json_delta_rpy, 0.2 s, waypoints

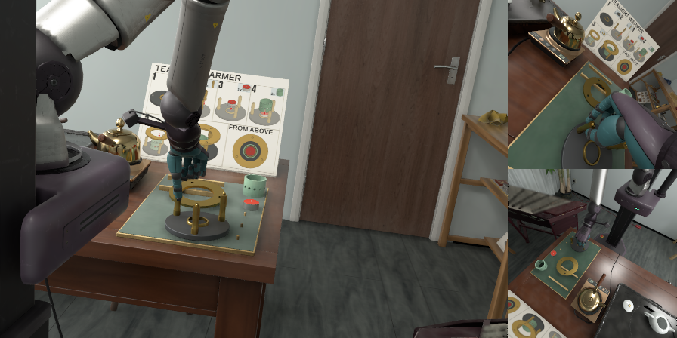R 544 -53 859, 2 0 -100, 99 11 2, 1, tips 11 34 125, 20 56 126, 6 45 70, -10 42 61, -22 40 55. Camera -585 -376 1271, 95 14 -28, 18 -98 11

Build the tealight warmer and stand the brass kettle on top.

{"arm": {"position": {"x": -0.1, "y": -0.6, "z": -0.4}, "rotation": {"roll": 0.0, "pitch": 0.0, "yaw": -0.1}, "grip": 0.00, "thumb": {"thumb_x": 9.0, "thumb_y": 13.0, "thumb_z": -5.0}, "index": {"index_x": -2.0, "index_y": -12.1, "index_z": -5.2}, "middle": {"middle_x": 0.0, "middle_y": -0.1, "middle_z": -0.8}, "ring": {"ring_x": 0.0, "ring_y": 0.0, "ring_z": -0.7}, "little": {"little_x": 0.2, "little_y": 0.0, "little_z": 0.0}}}
